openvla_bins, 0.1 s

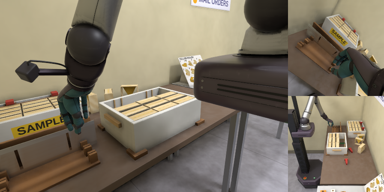R -185 83 437, 5 95 31, -72 -18 67, 16, tips 15 31 124, 21 62 126, 4 62 125, -12 63 122, -28 65 109. Base. Camera 1145, -5 -95 -31

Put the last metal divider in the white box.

128 128 129 128 128 128 42 128 128 128 128 128 128 128 128 128 128 128 128 128 128 128 147 138 128
